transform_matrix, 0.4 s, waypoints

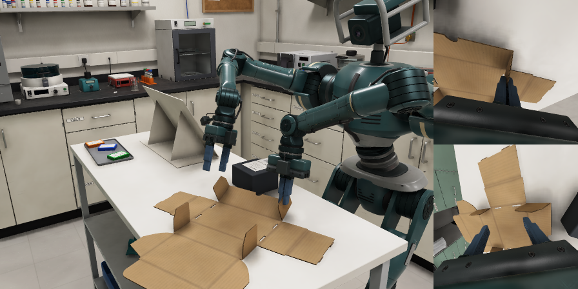R 545 -170 132, 34 11 -93, -89 -29 -36, 73. L 445 18 66, 24 9 -97, -31 95 1, 2. Base. Camera 1144 685 555, -55 -77 -32, -81 59 -3
right matrix: 0.310 -0.888 0.340 0.545 -0.951 -0.289 0.111 -0.170 0.000 -0.358 -0.934 0.132; gripper: 0.073
left matrix: -0.918 -0.312 0.245 0.445 -0.300 0.950 0.088 0.018 -0.260 0.008 -0.966 0.066; gripper: 0.002
base: 0.000 0.000 0.000

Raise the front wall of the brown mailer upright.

right matrix: 0.313 -0.889 0.335 0.545 -0.950 -0.295 0.105 -0.170 0.006 -0.351 -0.936 0.132
left matrix: -0.948 -0.316 -0.041 0.451 -0.316 0.949 -0.009 0.023 0.042 0.005 -0.999 0.065; gripper: 0.000
base: 0.000 0.001 0.001
